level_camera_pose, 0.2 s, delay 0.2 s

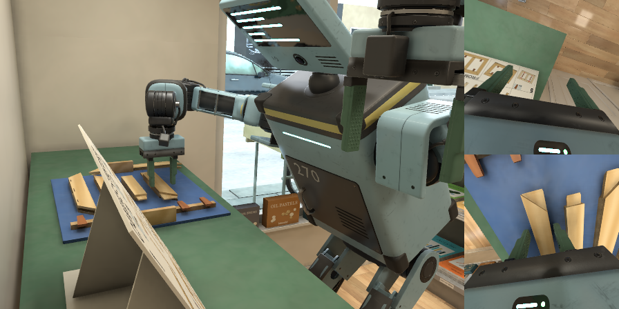R -177 345 1008, 0 100 0, -89 0 -45, 47. L 170 94 387, 0 100 0, 49 0 -87, 110. Base. Camera 388, 1 25 97, 100 -4 0
R456586502500600500411500455047 L543523347500600500549500413110 B500500500

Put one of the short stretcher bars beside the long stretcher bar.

R456591502 L542523347
